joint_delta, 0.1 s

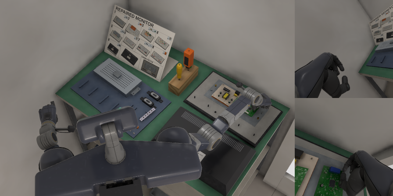R joints 55 54 2 35 -9 -52 13, 438 -749 30, 0 0 -100, 40 -92 0, 0, tips 17 35 106, 19 54 108, 6 45 63, -11 43 56, -22 41 51. L joints 32 2 -13 125 22 -58 -18, 500 269 210, 57 0 -82, -82 0 -57, 6, tips 17 -32 107, 18 -62 108, 6 -43 74, -10 -40 66, -21 -39 59. Torso joints 618. Base. Camera -547 -54 1643, 59 -7 -81, -18 -98 -5

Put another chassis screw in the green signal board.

R500498500499500503500500t501505498i501495497
